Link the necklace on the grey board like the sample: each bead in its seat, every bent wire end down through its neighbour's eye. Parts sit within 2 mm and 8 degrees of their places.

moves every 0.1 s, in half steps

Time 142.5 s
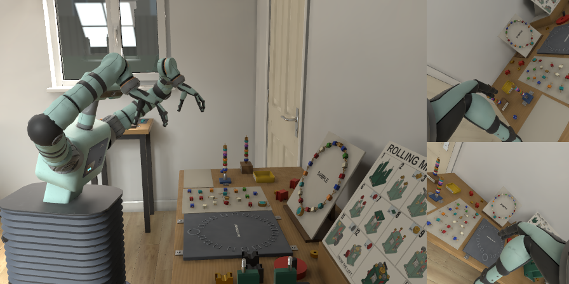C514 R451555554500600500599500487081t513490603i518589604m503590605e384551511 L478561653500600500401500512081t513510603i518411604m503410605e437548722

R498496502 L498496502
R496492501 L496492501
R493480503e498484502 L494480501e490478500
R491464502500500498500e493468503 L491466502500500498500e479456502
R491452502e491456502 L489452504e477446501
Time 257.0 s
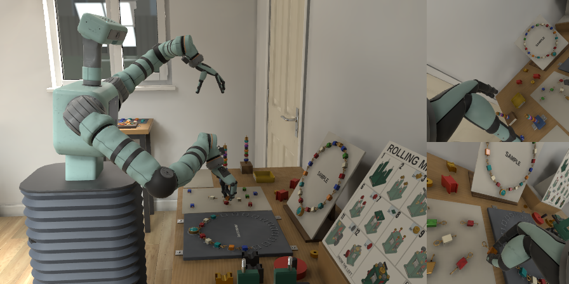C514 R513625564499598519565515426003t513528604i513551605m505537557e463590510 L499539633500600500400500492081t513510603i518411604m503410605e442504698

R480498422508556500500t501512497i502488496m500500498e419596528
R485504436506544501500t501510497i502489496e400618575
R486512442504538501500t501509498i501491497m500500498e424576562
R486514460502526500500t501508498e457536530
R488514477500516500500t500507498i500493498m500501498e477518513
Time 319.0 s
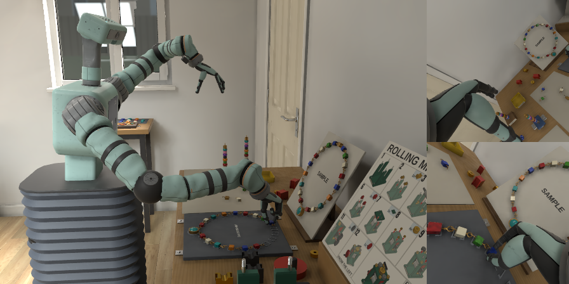C514 R547632532500600500591500542004t514527604i513551605m506537558e458588497 L498539633500600500400500492081t513510603i518411604m503410605e442503698

R498498502t500511497i501492498m500500498
Rt500512496i501490497
Rm500500497
Rt500508498i501493498
Rt500503499i500498499m500500501
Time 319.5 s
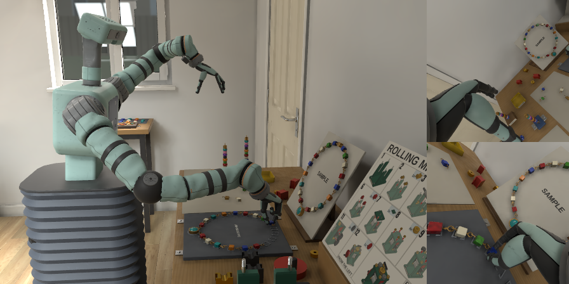C514 R547632532500600500591500542003t514528604i513550605m506537555e458588497 L499539633500600500400500492081t513510603i518411604m503410605e442503698

Rt500499500i500501500
Rt500498500i500501500
Rt500498500i500502500
Rt500498500i500503500
Rt500498500
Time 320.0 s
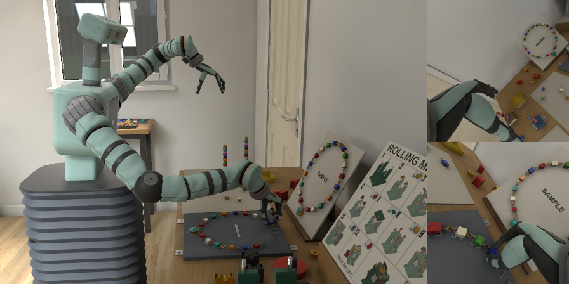C514 R547632532500600500591500542008t514525604i513553605m506537557e458588497 L499539633500600500400500492081t513510603i518411604m503410605e442503698

Ri500501500
Rt500498500i500501500m500500502
Ri500502500m500499503
Rt499498500m500499503
Rm500499503
Rm499500502
R498494502t500498500i500502500
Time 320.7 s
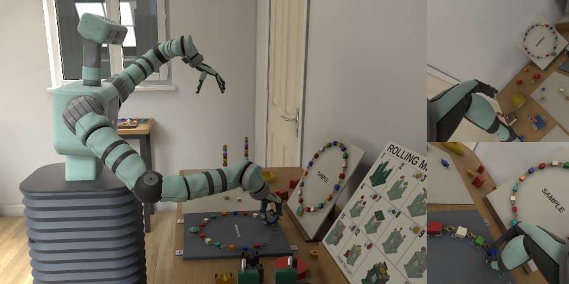C514 R547632532500600500591500542011t513522604i513556605m505536561e458588497 L499539633500600500400500492081t513510603i518411604m503410605e442503698

R498482502t500499500m500501501
R497470504
R490468518
R480474539
R470484563
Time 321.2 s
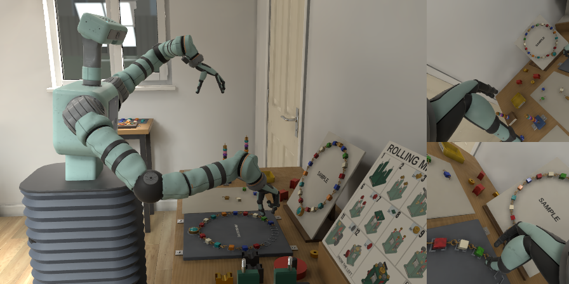C514 R544626538500600500591500542013t513521604i513558605m506537562e458588496 L499539633500600500400500492081t513510603i518411604m503410605e442503698

R462494584502502500500
R457496599
R453496607500502500500
R450496610500502500500e503530554
R451498608500502500500
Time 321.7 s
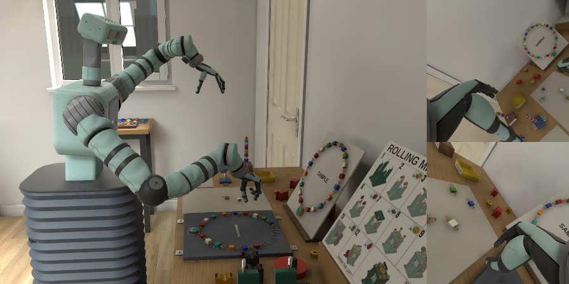C514 R532626567500600500592500540013t513521604i513558605m506537562e458594506 L499539633500600500400500492081t513510603i518411604m503410605e442503698

R454504601
R461512590500502500500
R469518567
R478520544
R487512522
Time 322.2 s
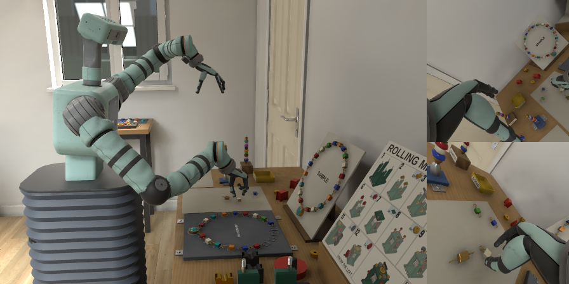C514 R524630586500600500592500539013t513521604i513558605m506537562e458600519 L499539633500600500400500492081t513510603i518411604m503410605e442503698

hold
hold
R498498498
hold
R500506500
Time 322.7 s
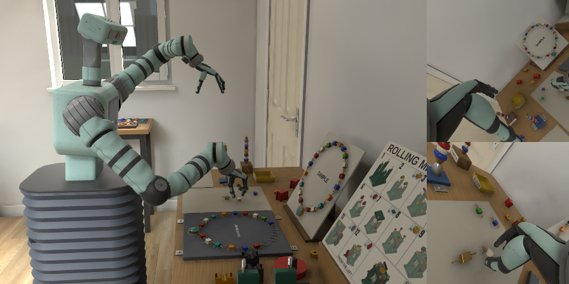C514 R524631586500600500592500539013t513521604i513558605m506537562e457600519 L499539633500600500400500492081t513510603i518411604m503410605e442504698

R500514500
R500512500
R500506498
R498502498
hold
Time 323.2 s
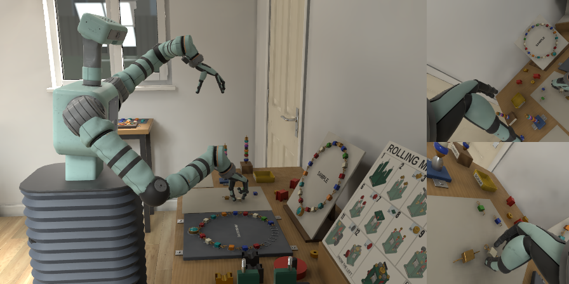C514 R525634586500600500592500539013t513521604i513558605m506537562e457601520 L499539633500600500400500492081t513510603i518411604m503410605e442504698

hold
Rt500503500i499499500
Rt500505500i499497500
Rt500505500
Rt500504500i500497500
Ri500496500
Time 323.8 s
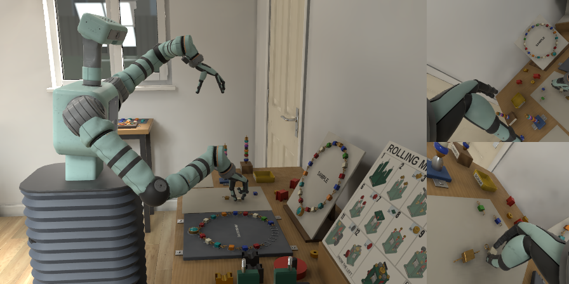C514 R525634586500600500592500539007t513527604i513555605m506537562e457601520 L499539633500600500400500492081t513510603i518411604m503410605e442504698

hold
Rt500502500i500499500
Rt500509497i501493498m500500499
Rt501516494i502486495m500500497
Rt501515495i502486495
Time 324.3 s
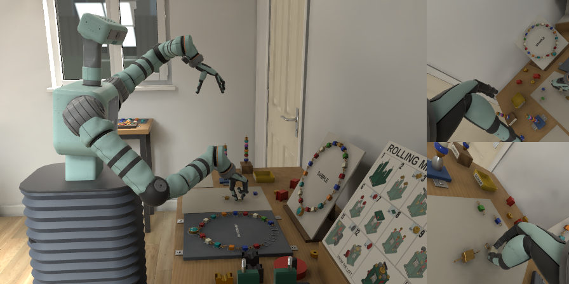C514 R525634586500600500592500539001t513531603i513552605m506537560e457601520 L499539633500600500400500492081t513510603i518411604m503410605e442504698

R498494500m500500497
R498480500t501512496m500500497
R499466496502502500500i502488496
R503458478502510502500t502510497i502489497m500500497
R506460454501518504500t502509497i502490497
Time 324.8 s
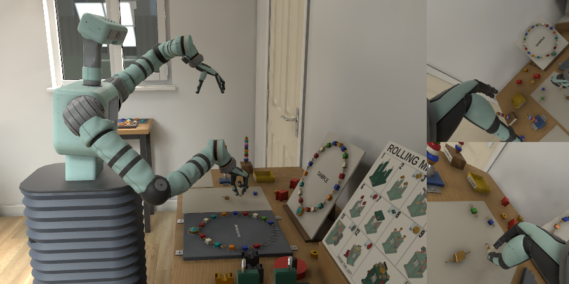C514 R525627583499600501594501534002t513530604i513552605m506537556e458600519 L499539633500600500400500492081t513510603i518411604m503410605e442504698

R512474425501530504500t501508497i501491497m500500498
R517490399503540507500t501507498i501492498m500500498
R518498385504548509500i501493498m500500498
R520498375506552509500t500507498
R521498372507552508500t500506498i501494498m500501498
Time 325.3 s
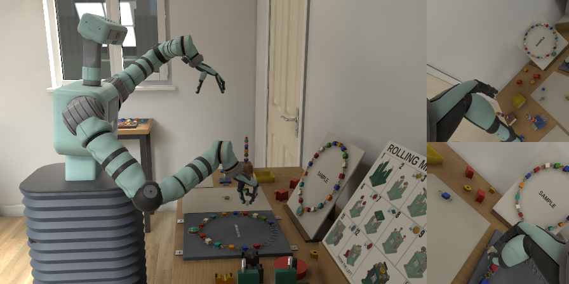C514 R530625553493599508599508493002t513530604i513552605m506537554e454600509 L499539633500600500400500492081t513510603i518411604m503410605e442504698

R519498371505552507500t500505498m500501499e488490459
R519498373507552508500i501495499
R521498374507554506500i501494498m500500501
R519500371507554506500t501508498i501492498
R519498373507552504500t501509498i501491497
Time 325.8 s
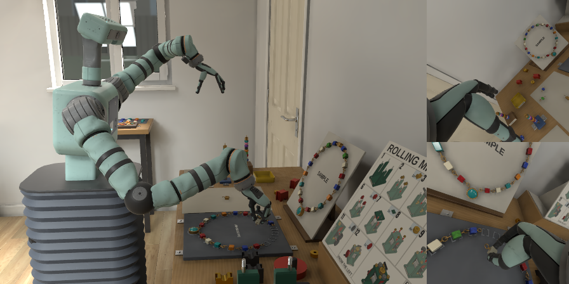C514 R536626518493598519583516447003t513530604i513552605m506538553e451597499 L499539633500600500400500492081t513510603i518411604m503410605e442503698

R515498391508544502500t501510497i501491497
R513500409506538501500t501509497m500500499
R509508439504526501500t501507498i501493498
R503512468502514500500t501506498i501494498
R501512488
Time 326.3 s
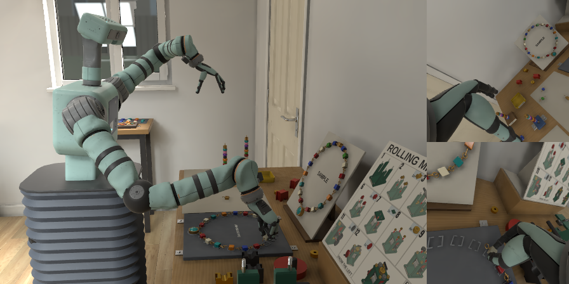C514 R539628500497597526567521429003t513530604i513552605m506538553e451594495 L499539633500600500400500492081t513510603i518411604m503410605e442503698

R498510498t501505498i501494498
R498504502498500500500
Rt501507498i501493498
Rt501510497i501490497
Rt501512496i501489496
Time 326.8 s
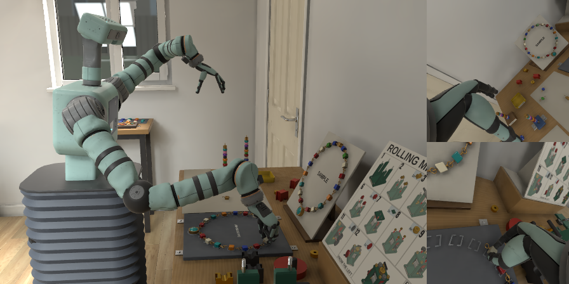C514 R539630500497597525567520428002t513530604i513552605m506538552e451595495 L499539633500600500400500492081t513510603i518411604m503410605e442503698

Ri502489496
Rt501511497
R498498502500498498500t501510497i502490497
R497500504500494498500
R497502504500494498500
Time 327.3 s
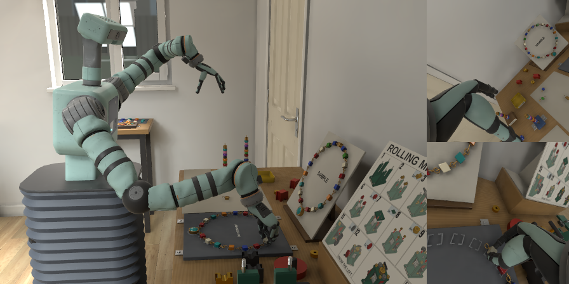C514 R539630500498597525569520430002t513530604i514552605m506538552e450595495 L499539633500600500400500492081t513510603i518411604m503410605e442503698

R498504502t501509497i501491497
R496504499t501508497i501492497
R494502499t501508498i501492498
R496500499494500507500i501493498
R500498502484498517500t501509497i501491497
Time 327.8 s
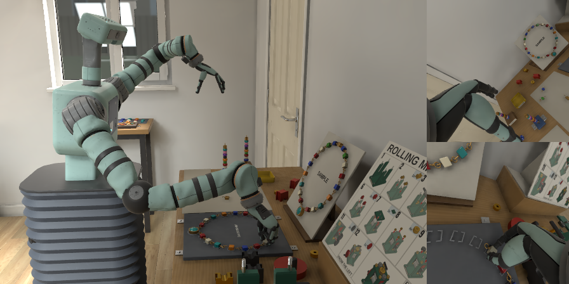C514 R539632500494597522569520430003t514530604i514552605m506538552e450595495 L499539633500600500400500492081t513510603i518411604m503410605e442503698

R503498505480496518500t501508497i501492497
R504498501486498507500t500507498i501493498
R500498500487500493500i501494498
R493500503476500479500t500509497i501493498
R493500505476500477500
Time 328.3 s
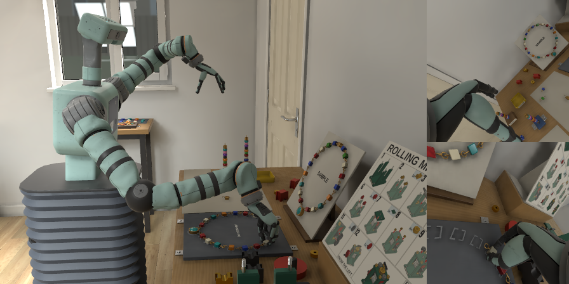C514 R539632500497600503570504428003t514529604i514551604m506538552e452595497 L499539633500600500400500492081t513510603i518411604m503410605e442503698

R495500503
R498500502496500497500e501496496
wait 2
R498498500
Rt500505499i500496499
Rt500499500i500499500
Ri500501500
Rt500498500i500502500
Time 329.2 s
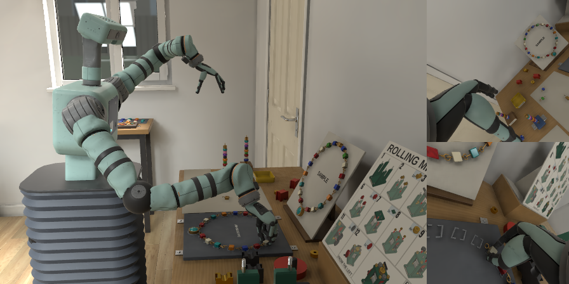C514 R539632501500600500570500428005t514527604i513552605m506538552e450596496 L499539633500600500400500492081t513510603i518411604m503410605e442503698

Rt500498500i500502500
Rt500498500i500503500
Rt500498500i500501500
Rt500498500
Rt500498500
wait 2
R498482500t500498500
R497468504
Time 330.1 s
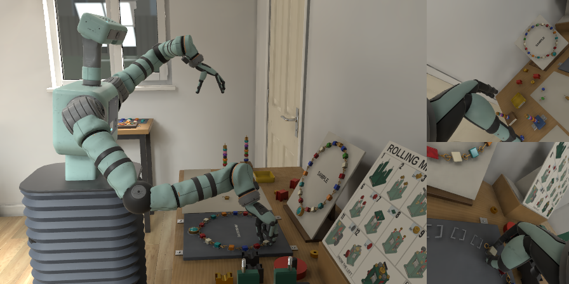C514 R539631500500600500570500428009t513524604i513554605m506538552e450595496 L499539633500600500400500492081t513510603i518411604m503410605e442503698

R497466524500496498500t500497500i500502500m500499504
R494474550502490498500m500499505
R491484580502484498500i500503500m499500506
R492492607505480497500m499500505
R490496623505476497500t499500500m500500505e510514539
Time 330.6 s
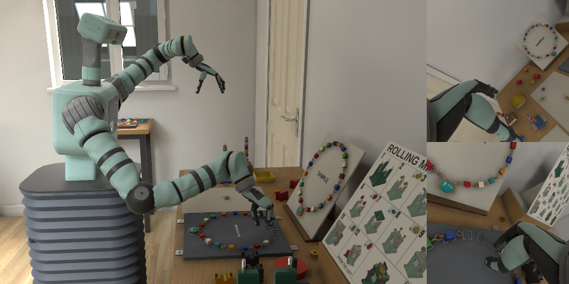C514 R538626517502600502577500437013t513521604i513557605m505537559e451598502 L499539633500600500400500492081t513510603i518411604m503410605e442503698

R489496631505474497500m500499503e514510542
R488496632505472497500m500500502
R488496632507472497500
R488498632507472497500
R488496632507474497500e521496556
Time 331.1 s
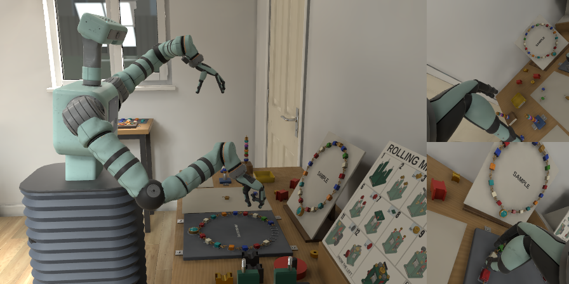C514 R536626554504600507591500459013t512521604i513558605m505537562e455601516 L499539633500600500400500492081t513510603i518411604m503410605e442503698

R488496634507474497500e523492556
R488496632507472497500e522488562
R488496632506472499500e521484566
R489496631508472500500e530472560
R490502623508474500500e532464552
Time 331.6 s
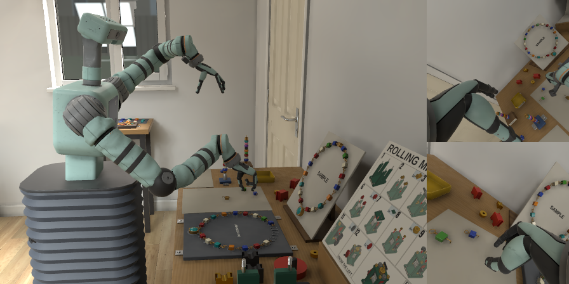C514 R533626592502599514599500484013t512521604i513558605m505537562e462597533 L499539633500600500400500492081t513510603i518411604m503410605e442503698

R491510609506478499500e523468554
R493518582506484499500e512480548
R495522552504488499500
R497514524
hold
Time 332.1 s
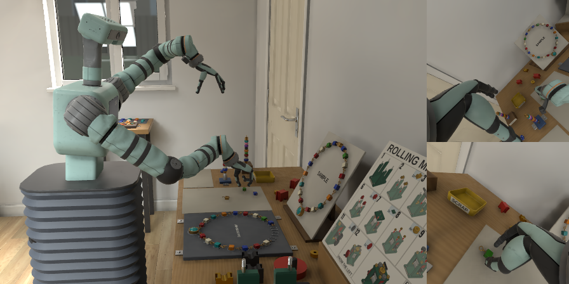C514 R532631612501599517600500498013t512521604i513558605m505537562e465592543 L499539633500600500400500492081t513510603i518411604m503410605e442503698

hold
hold
hold
hold
hold
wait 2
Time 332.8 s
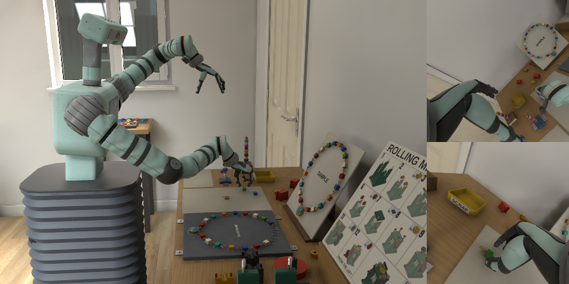C514 R532631612501598517600500498013t512521604i513558605m505537562e465592543 L499539633500600500400500492081t513510603i518411604m503410605e442504698

R500506498
R502514500
R500512502
R498506500
hold
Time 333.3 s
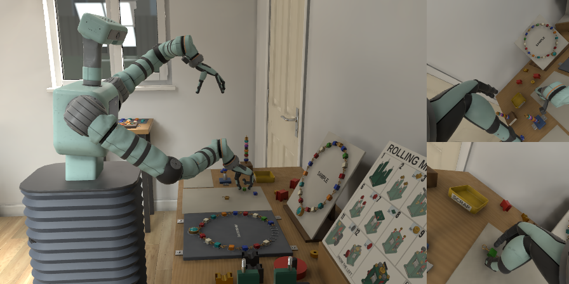C514 R532634612500598517600500498013t512521604i513558605m505537562e464592544 L499539633500600500400500492081t513510603i518411604m503410605e442503698

R498498498
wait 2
Rt500502500i499499500
Rt500504500i499497500
hold
Rt500504500i500496500
Rt500503500i500496500
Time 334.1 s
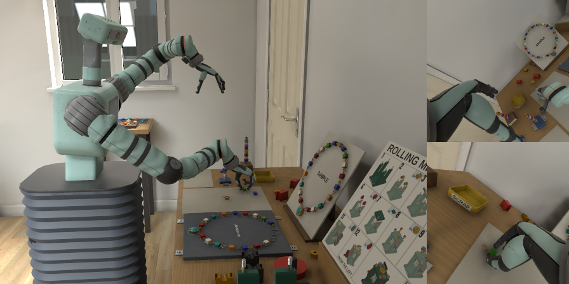C514 R532634612501598517600500498007t513526604i513555605m505537562e464592544 L499539633500600500400500492081t513510603i518411604m503410605e442503698

Ri500496500
Rt501506498i501494498
Rt500501500i500499500
Rt501504499i501495499
Rt501511496i502488496m500500498
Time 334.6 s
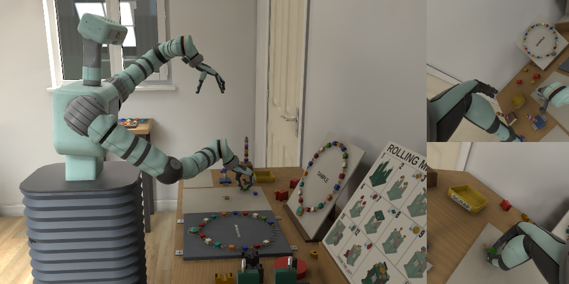C514 R532634612501598517600500498003t513528604i513551605m505537562e464592544 L499539633500600500400500492081t513510603i518411604m503410605e442503698

R498494498t502519493i504481492m500500497
R498480498t502517494i503484494
R497464495t501515495i500485494m500500497
R499458475502502500500t504516494i497484493
R504460452504506503500t505514495i500485494m500500497
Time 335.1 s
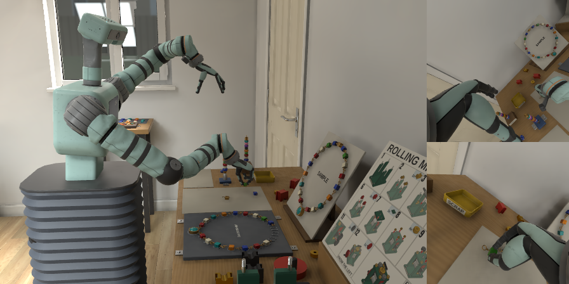C514 R532627609500598518600500496002t512529604i513550605m505537558e465592542 L499539633500600500400500492081t513510603i518411604m503410605e442503698

R509474420503510505500t505512496i502488496
R512490394505514505500t503510497i501490497m500500497e494510429
R513498378507518508500t501509497i500492497e491510418
R514498368507518508500t501507498i500493498m500500498e485508417
R514498364505518505500t501505498i501494498m500501498e480506418
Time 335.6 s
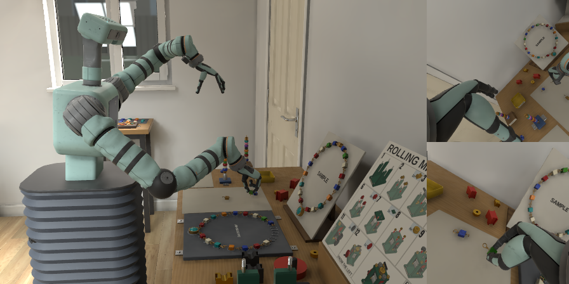C514 R536625578498597524598507482003t514529604i513551605m505537554e462595522 L499539633500600500400500492081t513510603i518411604m503410605e442503698

R516498366505518505500i501495499e480500422
R516500366507518508500t500504499e480496428
R514498366507520508500t500506499i501494498e480490432
R514498366505520505500t500506498i501493497
R514498368507518504500t500507498i501493498
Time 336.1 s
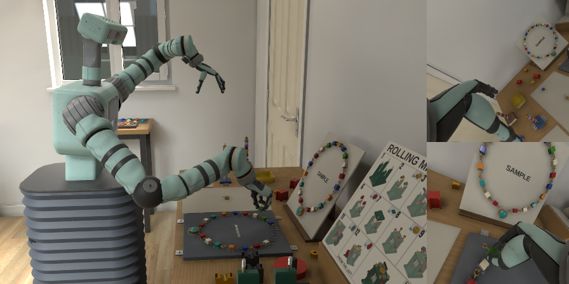C514 R541626541497595531593514465003t514528604i513550605m505538553e456594501 L499539633500600500400500492081t513510603i518411604m503410605e442503698

R514498368507518504500
R515498370507518506500t500510497i501491497
R512498384505516503500
R510500404504514503500t500508498i501492497
R505506438502510502500t500507498i501493498
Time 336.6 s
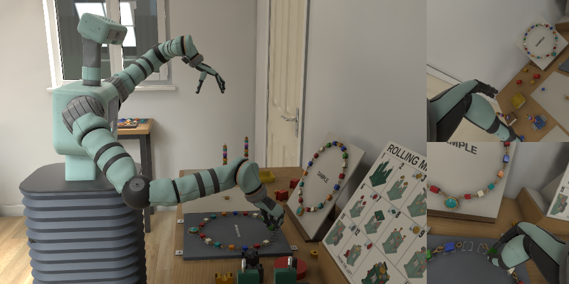C514 R544626510499593537586520453003t514528604i513550605m505538553e452589490 L499539633500600500400500492081t513510603i518411604m503410605e442503698

R503512468502506500500
R501512488
R498510498i501493498
Rt500506498i501494498
Rt500505499
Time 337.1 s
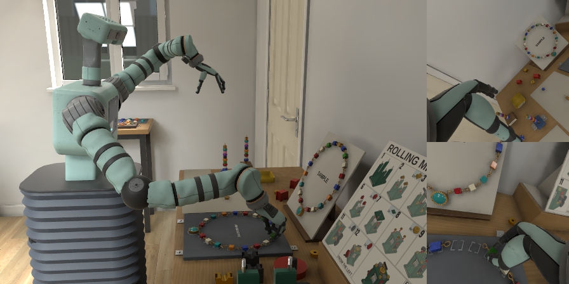C514 R545630507499593538585520452003t513528604i513551605m505538553e451589490 L499539633500600500400500492081t513510603i518411604m503410605e442503698

Rm500500501
hold
Ri501495499
hold
R497496504m500500501
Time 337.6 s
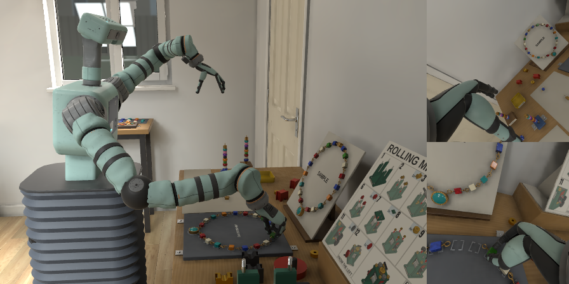C514 R545629507499593538585520452004t513528604i513551605m505538554e451589490 L499539633500600500400500492081t513510603i518411604m503410605e442503698

Rt500504499i500496499
Rt500503499i500497499m500499502
R498496502t500502499i500498499m500499502
Rt500501500m500499503
Rm500500503
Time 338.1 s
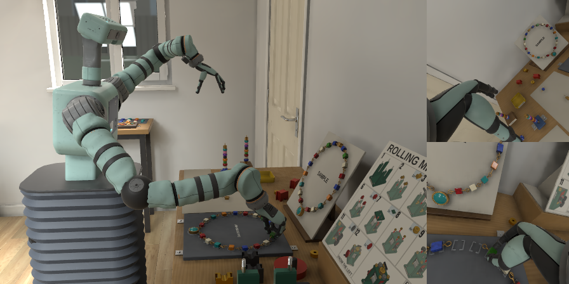C514 R545629507499593538585520452004t513527604i513551605m505536557e451589490 L499539633500600500400500492081t513510603i518411604m503410605e442503698

R498498502500498500500t501506499i501494499m500500502
R498500500500496498500t501507498i501494498m500501499
R498502500m500500498
R496504499t500505499i500495499
R496504499t500504499i500496499
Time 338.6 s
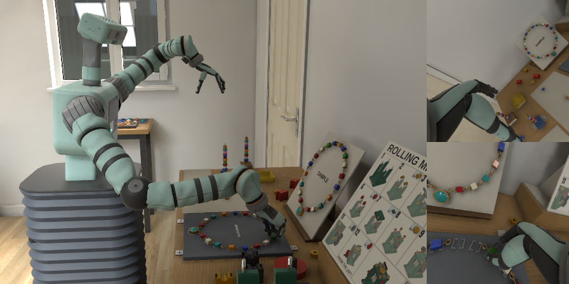C514 R545631507499593538586520453003t513528604i513551605m505537556e451590490 L499539633500600500400500492081t513510603i518411604m503410605e442503698

R495500497t500505499
R496498499491498504500t500504499
R499498504477496512500t500503499i500497499m500500501
R503498505477498512500t500502499i500498499m500500502
R504498503487500505500i500498500
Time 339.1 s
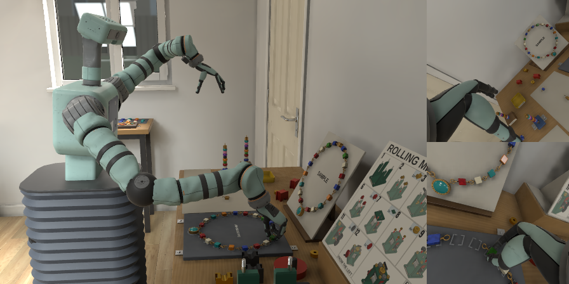C514 R545632507493596526586519452004t513527604i513551605m506537557e454588492 L499539633500600500400500492081t513510603i518411604m503410605e442503698

R500498502490500490500i500499500m500500502
R493498503483500472500t500506499i501495499
R491498502483500472500t500506499m500500499
R493498503491500484500t500505499i500497499
Rt500504499i500498499m500500499
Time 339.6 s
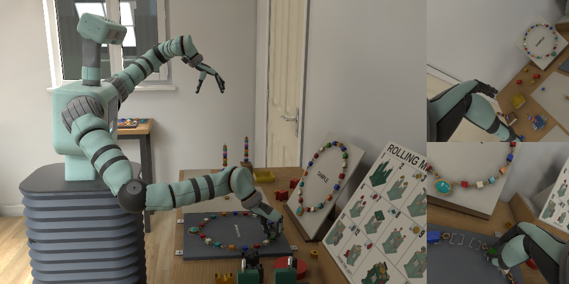C514 R544632507509598515587500451004t513527605i513550605m506537557e449592490 L498539633500600500400500492081t513510603i518411604m503410605e442503698

Rt500503499
Ri500499500m500500501
Rt500501500
Ri500499500m500500499
Rt500499500i500501500m500500499
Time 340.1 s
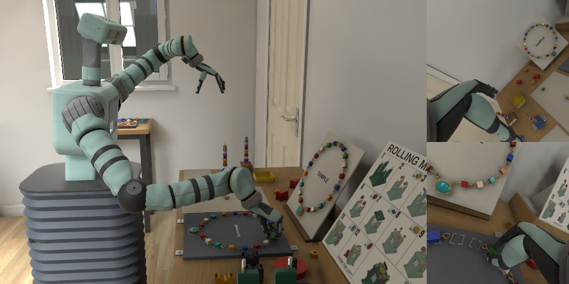C514 R545632507509598515587500451005t513526605i513551605m506537557e449592489 L499539633500600500400500492081t513510603i518411604m503410605e442503698

Rt500499500i500502500
Rt500498500i500503500
Rt500497500i500503500
Rt500496500i500503500
Rt500497500i500503500m500500502
hold
Rm500501503
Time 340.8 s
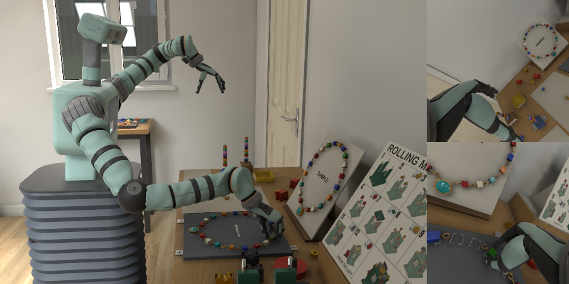C514 R545632507509598515587500451012t513522605i513556605m506537559e449592489 L499539633500600500400500492081t513510603i518411604m503410605e442503698

Rm500500502
hold
Rm500500502
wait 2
R498482502i500501500
R499468504500498500500
R497468522500494500500
